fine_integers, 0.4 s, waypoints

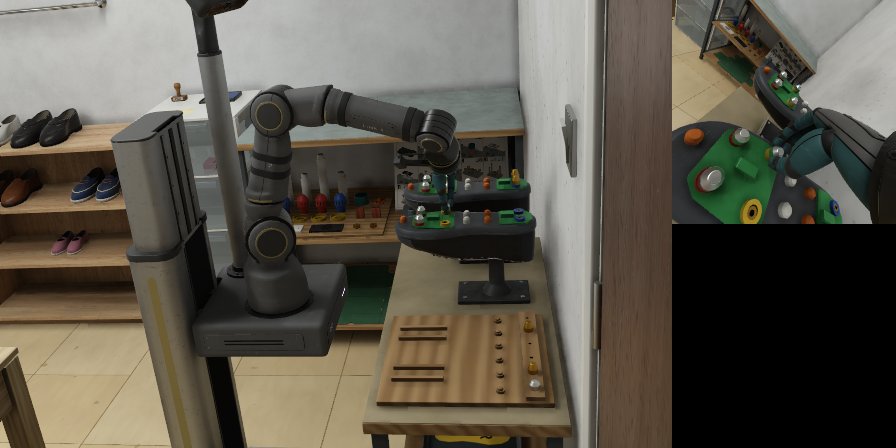R 421 65 192, 0 0 -100, 14 99 0, 11, tips 11 26 104, 20 50 105, 5 50 105. Base. Camera 515 -1448 790, -20 90 -38, 98 17 -11
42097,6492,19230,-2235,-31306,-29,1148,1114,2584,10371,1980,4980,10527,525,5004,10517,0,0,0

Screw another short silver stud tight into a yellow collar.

42017,6414,19223,-15829,-27089,20,0,1180,3365,10180,1896,4472,10329,461,4546,10382,7,9,-3
